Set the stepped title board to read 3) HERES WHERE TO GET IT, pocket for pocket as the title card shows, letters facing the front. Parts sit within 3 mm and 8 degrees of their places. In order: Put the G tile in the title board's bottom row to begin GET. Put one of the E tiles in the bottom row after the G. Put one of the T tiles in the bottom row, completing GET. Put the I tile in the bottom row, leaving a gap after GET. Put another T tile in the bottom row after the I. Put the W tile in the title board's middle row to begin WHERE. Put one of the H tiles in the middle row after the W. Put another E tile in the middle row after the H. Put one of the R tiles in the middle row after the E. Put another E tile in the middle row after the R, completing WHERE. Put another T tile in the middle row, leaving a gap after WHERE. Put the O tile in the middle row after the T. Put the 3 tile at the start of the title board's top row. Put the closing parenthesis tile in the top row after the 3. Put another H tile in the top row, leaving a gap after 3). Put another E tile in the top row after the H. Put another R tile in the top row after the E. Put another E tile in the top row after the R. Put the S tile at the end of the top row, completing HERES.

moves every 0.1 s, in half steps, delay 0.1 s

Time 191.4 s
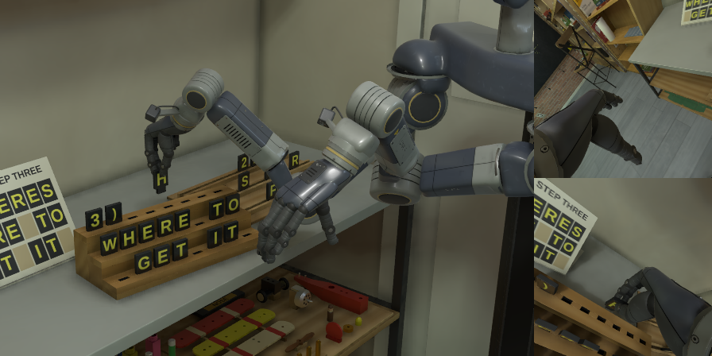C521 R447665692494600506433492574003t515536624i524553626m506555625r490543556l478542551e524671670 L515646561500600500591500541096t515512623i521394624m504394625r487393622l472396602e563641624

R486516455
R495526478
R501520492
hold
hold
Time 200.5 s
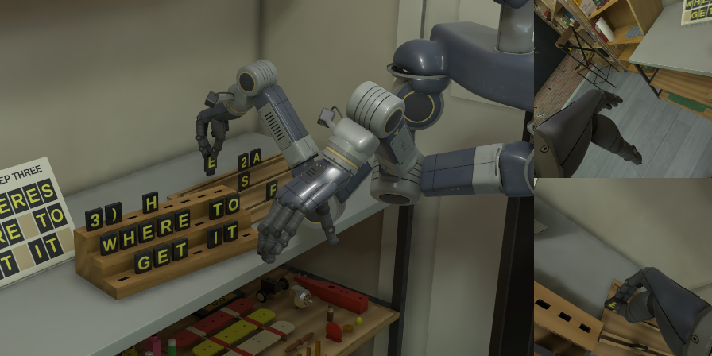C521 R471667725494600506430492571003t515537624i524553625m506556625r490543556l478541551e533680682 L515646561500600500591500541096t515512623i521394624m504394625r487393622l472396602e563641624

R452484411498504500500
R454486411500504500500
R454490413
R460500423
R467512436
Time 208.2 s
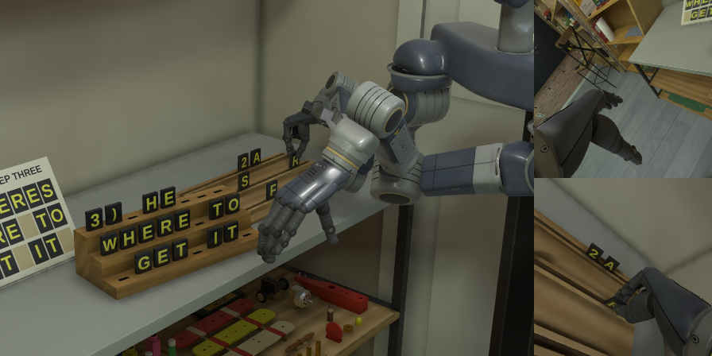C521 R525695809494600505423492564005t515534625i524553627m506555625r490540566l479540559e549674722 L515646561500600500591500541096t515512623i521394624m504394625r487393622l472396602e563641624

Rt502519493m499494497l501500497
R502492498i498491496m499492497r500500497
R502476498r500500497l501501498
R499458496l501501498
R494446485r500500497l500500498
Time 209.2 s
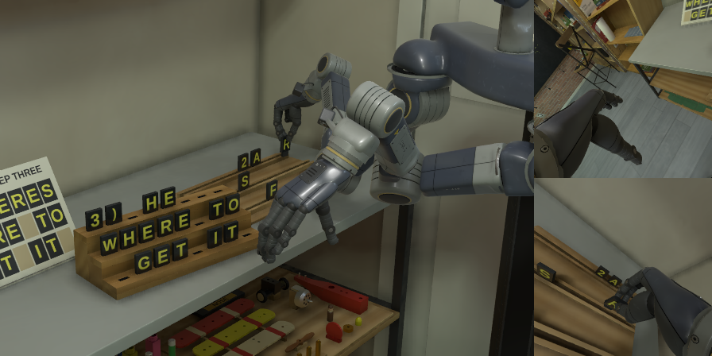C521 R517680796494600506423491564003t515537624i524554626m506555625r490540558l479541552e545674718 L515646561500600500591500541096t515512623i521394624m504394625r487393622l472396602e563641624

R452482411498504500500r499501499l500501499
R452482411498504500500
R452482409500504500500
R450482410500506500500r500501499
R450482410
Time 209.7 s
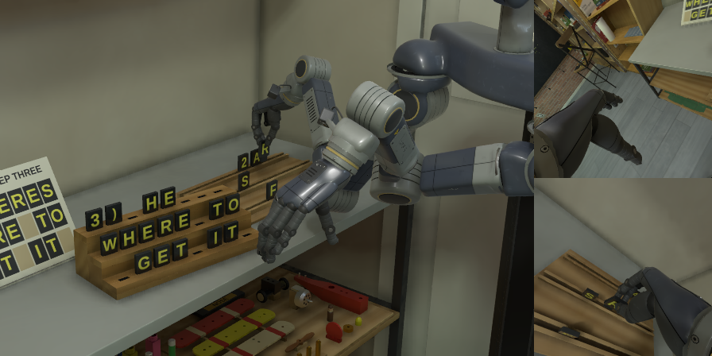C521 R503675771494600506426491567003t515537624i524554626m506555625r490542557l478542551e542680704 L515646561500600500591500541096t515512623i521394624m504394625r487393622l472396602e563641624

R452482409498504498500
R452480411498506500500
R450480410
R450482410500504500500
R452482409500504498500
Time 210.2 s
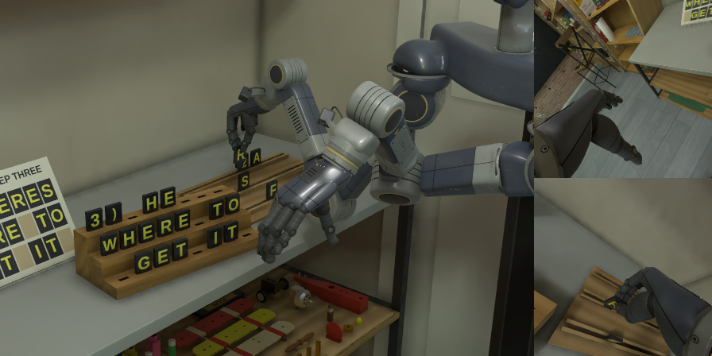C521 R488670746494600506429492570003t515537624i524554626m506555625r490542556l478542551e539683692 L515646561500600500591500541096t515512623i521394624m504394625r487393622l472396602e563641624

R450480410500504500500
R450482410498504500500
R450482410498504500500
R452482411500504500500
R452482411500504500500
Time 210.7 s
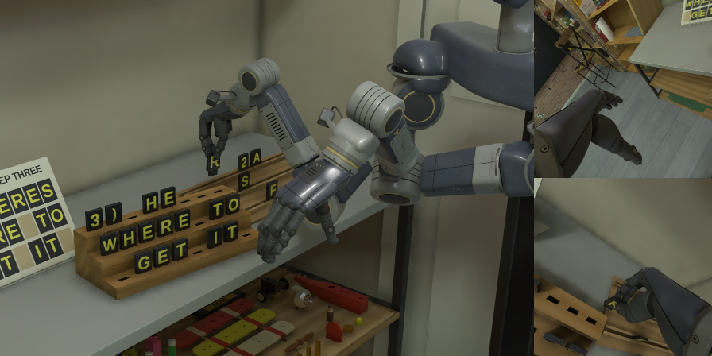C521 R473665721495600506432492573003t515537624i524554626m506555625r490542556l478542551e534680683 L515646561500600500591500541096t515512623i521394624m504394625r487393622l472396602e563641624

R452488411
R457498421
R465510434
R480526458
R493534481
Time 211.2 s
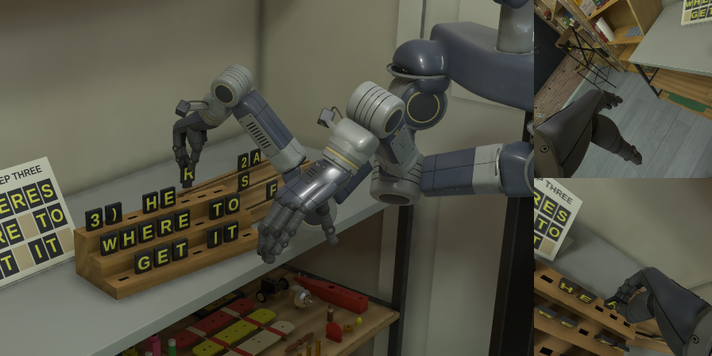C521 R461666700495600506433493574003t515537624i524554626m506555625r490542556l478542551e529677674 L515646561500600500591500541096t515512623i521394624m504394625r487393622l472396602e563641624

R499522496
hold
R504498499
R504498498
hold
hold
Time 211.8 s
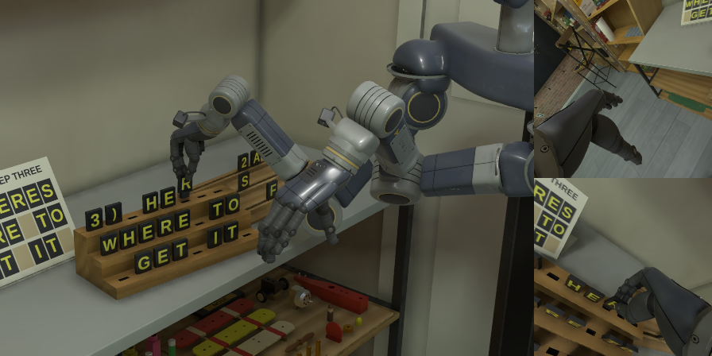C521 R461670699495600505433493574003t515537624i524554626m506555625r490542556l478542551e532679673 L515646561500600500591500541096t515512623i521394624m504394625r487393622l472396602e563641624

R502500500500502500500
R504504501500504500500
R504508501500506502500
R504508499
R502508500
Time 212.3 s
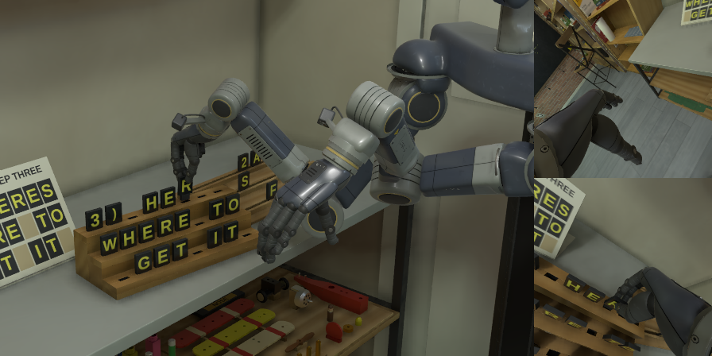C521 R461672699495600506436492576003t515537624i524554626m506555625r490542556l478542551e533680673 L515646561500600500591500541096t515512623i521394624m504394625r487393622l472396602e563641624

R502508500
R502508500
R504508498
R502512498500500498500
R502516498
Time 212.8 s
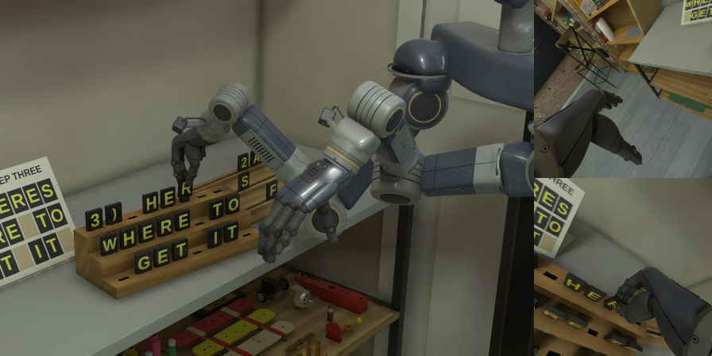C521 R461673699494600506436492576002t515537624i524554626m506555625r490542556l478542551e534681673 L515646561500600500591500541096t515512623i521394624m504394625r487393622l472396602e563641624

R502518498
R500500498500500500500t503516495r500501499
hold
hold
hold
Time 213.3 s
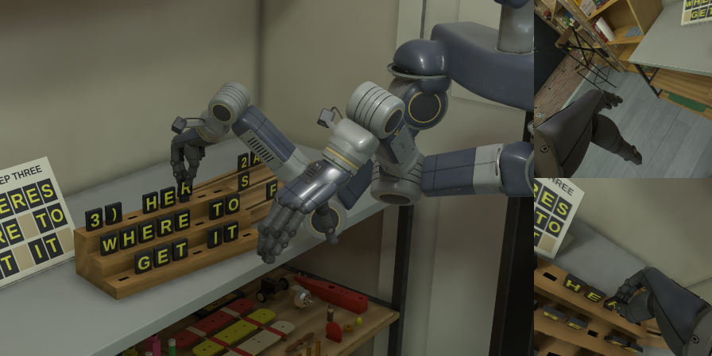C521 R461673699494600506436491577002t515537624i524554626m506555625r490543556l478542551e534681673 L515646561501600500591500541096t515512623i521394624m504394625r487393622l472396602e563641624

hold
hold
R502492498499498496500
R502486498
R502488498500498498500
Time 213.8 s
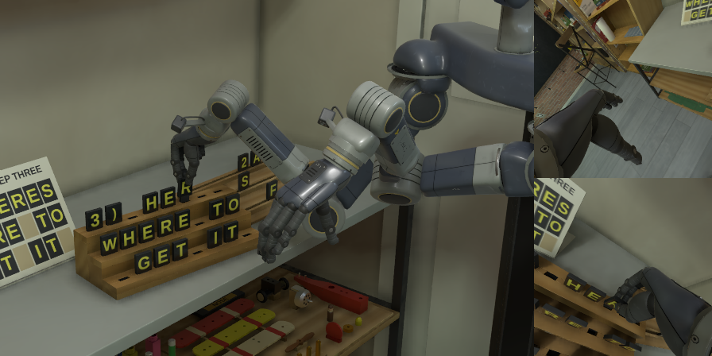C521 R461672699496600506435493576003t515537624i524554626m506555625r490543556l478542551e533680673 L515646561500600500591500541096t515512623i521394624m504394625r487393622l472396602e563641624

hold
hold
R504496499
hold
R504500501500502500500
R506502501
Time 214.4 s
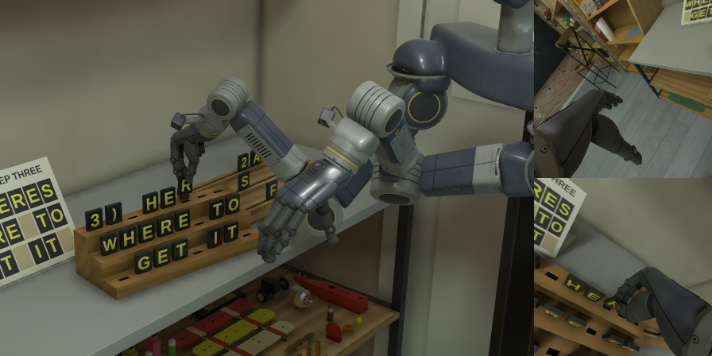C521 R461671699496600506435493576003t515537624i524554626m506555625r490543556l478542551e532679673 L515646561500600500591500541096t515512623i521394624m504394625r487393622l472396602e563641624

R506506501
R504506499
R502508500
R502508498
R502508498
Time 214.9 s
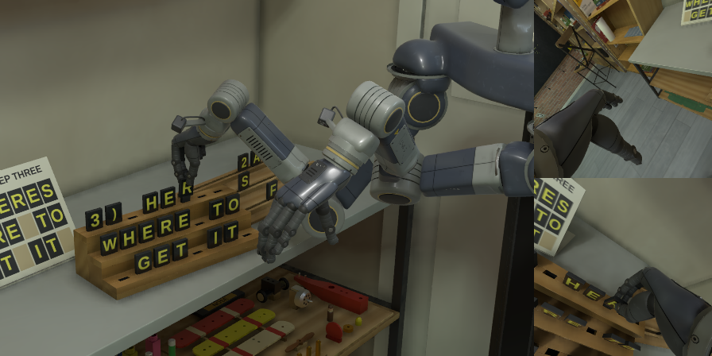C521 R461673700496600506436494576003t515537624i524554626m506555625r490543556l478542551e534680673 L515646561500600500591500541096t515512623i521394624m504394625r487393622l472396602e563641624

R504508499
R504508499
R502506500
hold
hold
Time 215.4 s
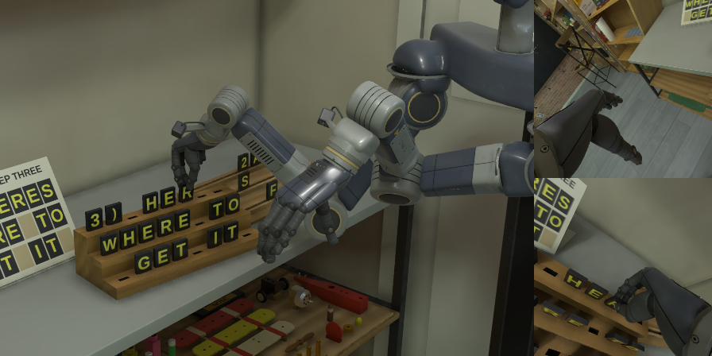C521 R461675699496600506436493576003t515537624i524554626m506555625r490543556l478542551e535681673 L515646561500600500591500541096t515512623i521394624m504394625r487393622l472396602e563641624

R504502499t502513496i498492497m500494497
Rt501504499i499497499m500498499
R504500499t500499500i500501500m500501500
R504498499t500498500i500502500m500502500
R502496500t500497500i500503500m500503500
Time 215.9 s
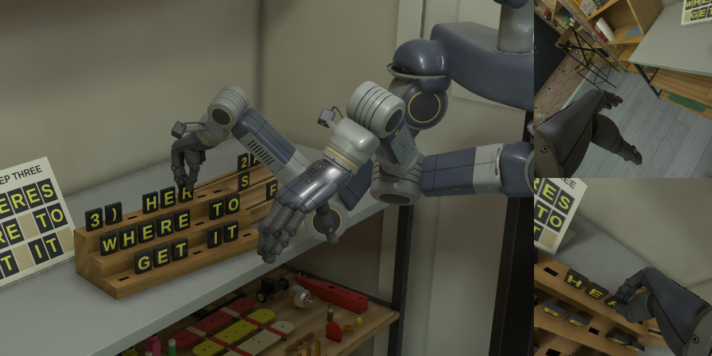C521 R461675699496600506436493576004t515536624i524555626m506556625r490543556l478542551e535681673 L515646561500600500591500541096t515512623i521394624m504394625r487393622l472396602e563641624

R502492500t500496500i500504500m500504500
R504482499t500493500i500508500m500507500r500498504l501498502
R506470501t500496500m500506500l500499503
R514462512r500498507l501498506
R526460527
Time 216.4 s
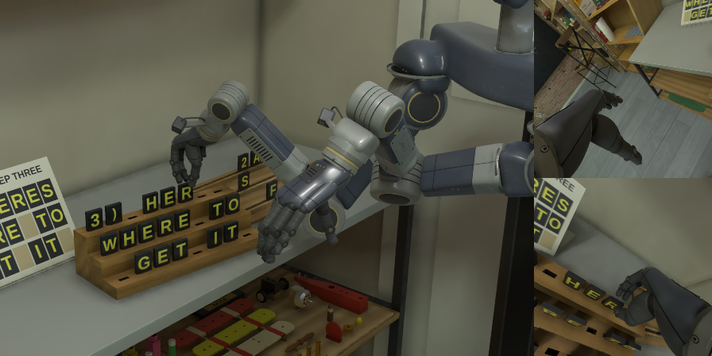C521 R462672700496600506436493576019t515529624i524563626m506563625r490541558l479540553e533680673 L515646561500600500591500541096t515512623i521394624m504394625r487393622l472396602e563641624

R542472547500498500500r500500504l500500503
R559492565500496500500r500500502l500500502
R566504576500496500500r500500502l500500502
R567508578500496500500r500500502
R566510576500496500500
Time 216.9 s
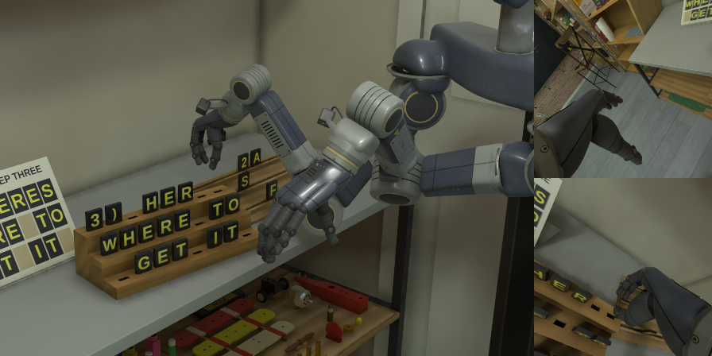C521 R474667714496600505434494575020t515529624i524565626m506564625r490540564l479540558e535681678 L515646561500600500591500541096t515512623i521394624m504394625r487393622l472396602e563641624

R568512576500496500500
R568514576500496502500
R568514576500496502500
R568512576500496500500
R566512576502496500500
